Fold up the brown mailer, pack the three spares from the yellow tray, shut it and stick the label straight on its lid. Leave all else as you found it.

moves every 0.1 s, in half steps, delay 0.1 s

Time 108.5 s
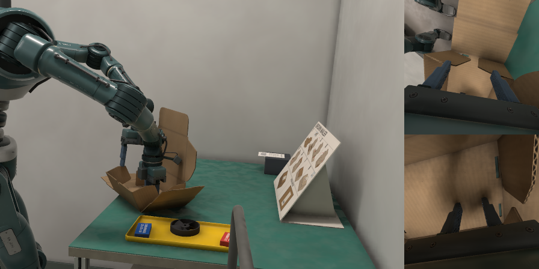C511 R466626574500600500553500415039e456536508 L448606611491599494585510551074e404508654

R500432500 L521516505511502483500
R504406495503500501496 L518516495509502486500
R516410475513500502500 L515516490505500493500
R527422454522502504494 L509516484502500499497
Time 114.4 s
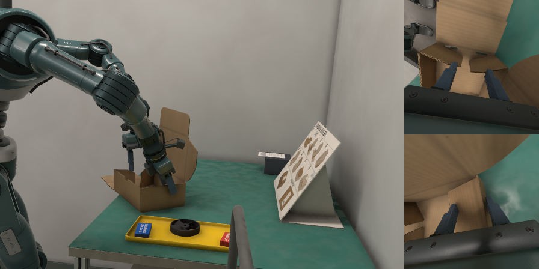C511 R481612573534588533551512415052e453529489 L453607610506600503586494551055e406507650

R505528493484500491490e508510528
R507530492490502494489
R504532495497500499490
R503524494498500501500 L501512502
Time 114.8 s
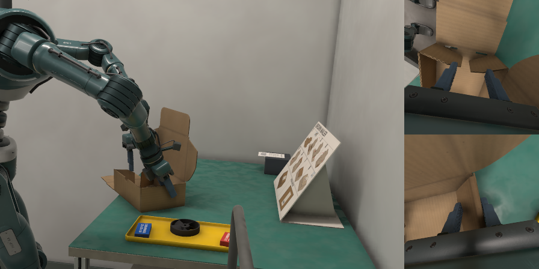C511 R483617571541588525551500414034e454531492 L453607610506600503586493551055e406507650

R503510496498500501490
R503502494
R503498494501500502490
R505494493500500500490
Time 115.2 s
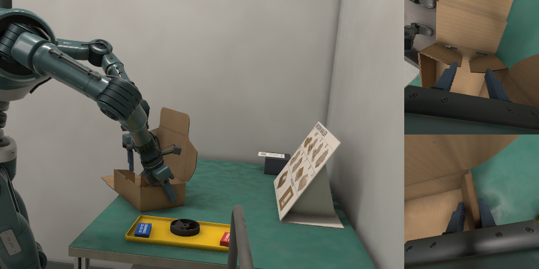C511 R483619570540588525551501414026e454531492 L453607610506600503586494551055e406507650

R506494490497500499490
R509494491497500499490
R509496491497500499490
R507498492496500497490
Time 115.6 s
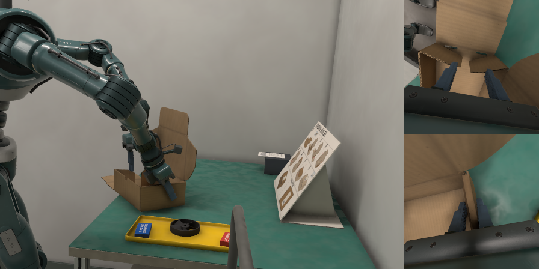C511 R484618569539588526551502414019e454530490 L453607609506600503586493551055e406507650

hold
hold
R504500495497500499491
R504500495497500499491
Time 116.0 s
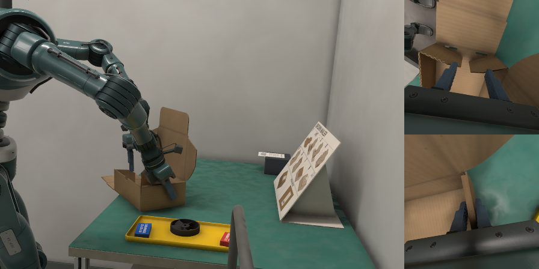C511 R484618569540588525551501414016e454530490 L453607609506600503586493551055e407507650

hold
R504510498
R504522498
R504530498
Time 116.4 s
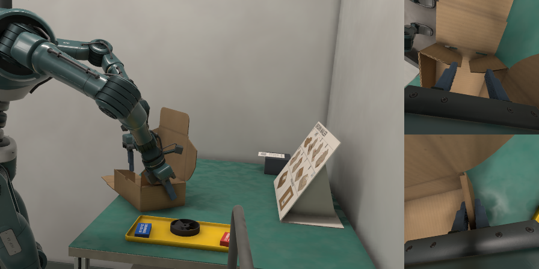C511 R484618568540588525551501414013e453531490 L453607609506600503586493551055e407507650

R504542498
R501550497
R499546498
R498540496
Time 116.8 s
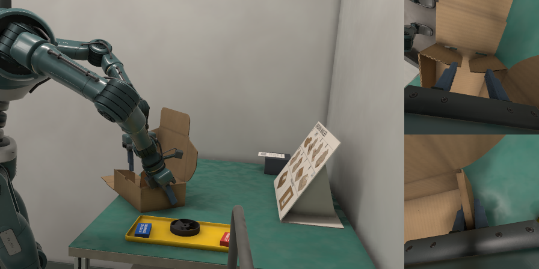C511 R485622568541588525552501414011e453533492 L453607610506600503586493551055e407507650

R498538496498500501494 L501510502
R498530496 L499492503
R499522498498500501500 L497472504500504500494
R499520498 L493466508497516495500e490462524
